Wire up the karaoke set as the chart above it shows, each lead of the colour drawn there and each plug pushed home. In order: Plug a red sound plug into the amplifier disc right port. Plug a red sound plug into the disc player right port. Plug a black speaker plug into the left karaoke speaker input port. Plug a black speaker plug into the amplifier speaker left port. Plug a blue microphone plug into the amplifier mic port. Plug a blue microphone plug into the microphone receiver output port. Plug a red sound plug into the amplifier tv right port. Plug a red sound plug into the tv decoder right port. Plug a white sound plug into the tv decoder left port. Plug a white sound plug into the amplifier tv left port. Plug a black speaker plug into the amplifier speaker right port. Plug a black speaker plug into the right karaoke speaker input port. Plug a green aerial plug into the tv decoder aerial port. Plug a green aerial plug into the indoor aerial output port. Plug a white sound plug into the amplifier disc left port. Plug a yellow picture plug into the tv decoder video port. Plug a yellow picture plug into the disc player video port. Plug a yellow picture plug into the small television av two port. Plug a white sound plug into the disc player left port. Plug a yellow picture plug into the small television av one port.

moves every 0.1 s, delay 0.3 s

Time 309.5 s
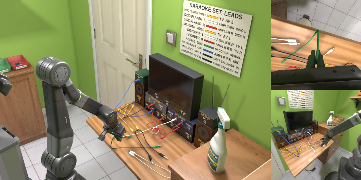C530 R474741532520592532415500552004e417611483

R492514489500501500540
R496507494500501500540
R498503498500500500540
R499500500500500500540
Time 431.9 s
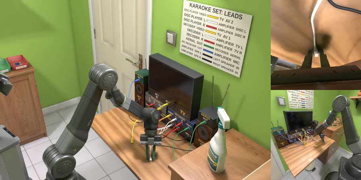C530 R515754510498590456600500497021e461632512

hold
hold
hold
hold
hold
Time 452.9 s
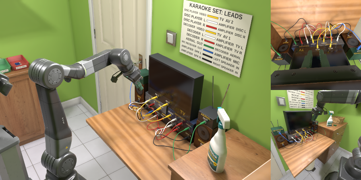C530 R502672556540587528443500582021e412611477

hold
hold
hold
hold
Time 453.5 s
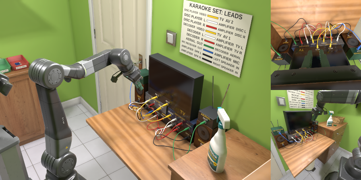C530 R502672556540587528443500582021e412611477

done
